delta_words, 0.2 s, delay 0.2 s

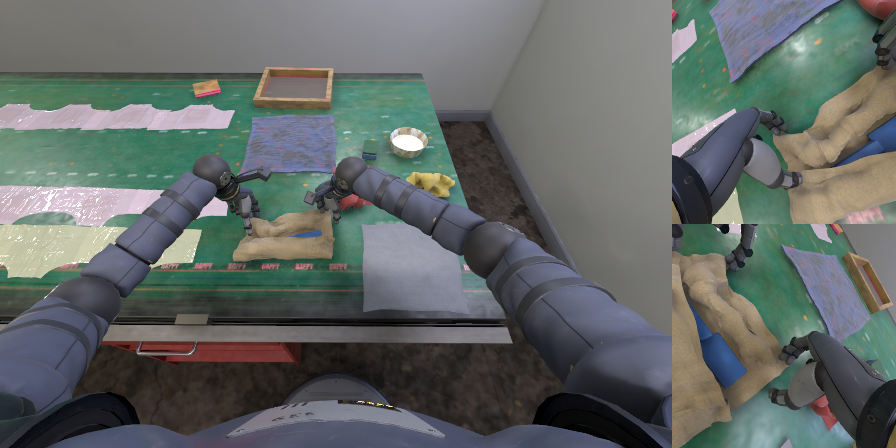R -17 634 481, 10 99 -14, -56 17 81, 46, tips 15 16 125, 23 77 125, 6 77 125, -10 40 66, -21 39 59. L -236 624 445, 10 93 -36, 11 -37 -92, 70, tips 15 -4 125, 24 -89 125, 6 -90 125, -10 -40 66, -21 -39 59. Base. Head 0 55. Camera 1504, 0 82 57, 100 0 0

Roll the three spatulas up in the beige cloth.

R right 2 down 3 away 2 tipaway 0 open 1t500500500i500501500m500501500r500500500l500500500 L left 6 down 1 away 10 tipaway 0 open 2t500500500i500500500m499495501r500500500l500500499
